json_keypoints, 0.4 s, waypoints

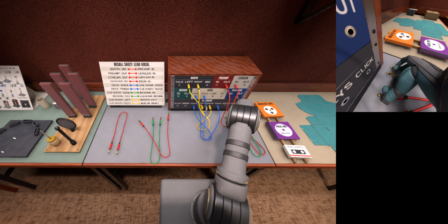R 605 -311 29, 57 16 -81, -1 -98 -20, 35, tips 13 7 93, 12 72 94, 5 36 62. Base. Head 0 49. Camera 18 158 709, 66 0 -75, 0 -100 0
{"arm": {"points": [536.4, -330.6, 125.3, 604.9, -284.1, 34.2, 604.6, -337.6, 23.1], "thumb": [13.1, 6.9, 93.1], "index": [12.4, 71.9, 93.8], "middle": [5.0, 36.5, 62.3]}, "base": [0.0, 0.0, 0.000], "head": [-0.001, 0.851]}

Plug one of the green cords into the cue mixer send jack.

{"arm": {"points": [540.2, -334.5, 109.7, 608.4, -284.0, 20.6, 609.1, -336.9, 7.8], "thumb": [12.9, 7.1, 93.6], "index": [12.4, 72.0, 93.8], "middle": [5.0, 36.3, 62.8]}, "base": [0.2, 0.0, 0.000]}
